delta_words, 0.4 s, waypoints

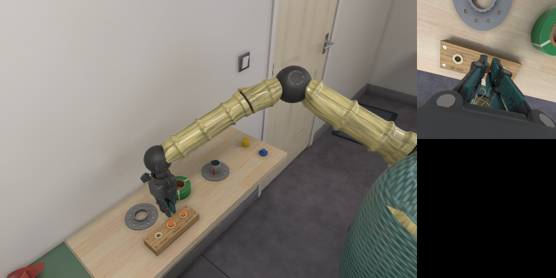R -181 817 693, 1 100 0, 68 0 73, 9. Camera 919, -3 60 80, 100 4 0

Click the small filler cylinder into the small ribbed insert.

R left 45 down 13 near 42 tipleft 1 close 9
